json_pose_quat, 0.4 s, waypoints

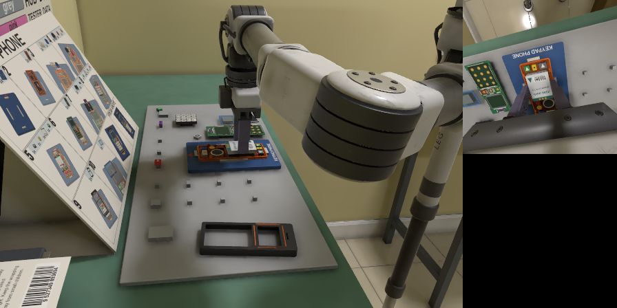R 581 -150 44, 0 -1 -100, -1 100 -1, 41. Camera 702 520 381, -13 -87 -47, -99 14 3
{"arm": {"position": [0.581, -0.150, 0.044], "rotation": [0.001, -0.003, 1.000, -0.003], "gripper": 0.041}}

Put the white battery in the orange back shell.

{"arm": {"position": [0.581, -0.150, 0.036], "rotation": [0.000, 0.001, 1.000, -0.001], "gripper": 0.038}}
